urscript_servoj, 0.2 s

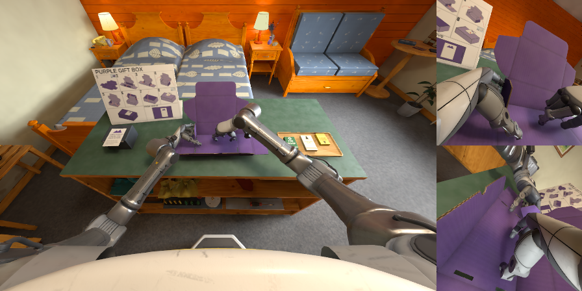R joints 39 23 -39 95 58 -72 -37, 645 -31 16, 15 -1 -99, 7 100 0, 41, tips 12 11 130, 16 90 132, 7 47 80, -10 44 71. L joints 12 23 -25 102 31 -31 61, 669 107 37, 24 -83 -50, -97 -22 -10, 71, tips 9 7 134, 13 -113 133, 7 -47 80, -11 -43 71. Torso joints 794. Base. Head 0 52. Camera 141 -1 629, 61 0 -80, 0 -100 0
servoj([0.6774, 0.4081, -0.6834, 1.6622, 1.0141, -1.2495, -0.6445]) # right
rq_move(153) # right
set_thumb([0.012, 0.011, 0.130]) # right
set_index([0.016, 0.090, 0.132]) # right
set_middle([0.007, 0.047, 0.080]) # right
set_ring([-0.010, 0.044, 0.071]) # right
servoj([0.2114, 0.3978, -0.4390, 1.7850, 0.5348, -0.5453, 1.0692]) # left
rq_move(81) # left
set_thumb([0.009, 0.007, 0.134]) # left
set_index([0.013, -0.113, 0.133]) # left
set_middle([0.007, -0.047, 0.080]) # left
set_ring([-0.011, -0.043, 0.071]) # left
set_torso([0.794])
set_base([0.000, 0.000, 0.0000])
set_head([-0.0018, 0.9089])

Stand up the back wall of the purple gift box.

servoj([0.6840, 0.3954, -0.7152, 1.6262, 0.9871, -1.2603, -0.6399]) # right
rq_move(136) # right
set_thumb([0.012, 0.011, 0.131]) # right
set_index([0.019, 0.103, 0.133]) # right
set_middle([0.007, 0.047, 0.081]) # right
set_ring([-0.011, 0.043, 0.071]) # right
servoj([0.1958, 0.4376, -0.4809, 1.7995, 0.5580, -0.4594, 0.9950]) # left
rq_move(116) # left
set_index([0.021, -0.106, 0.136]) # left
set_torso([0.793])
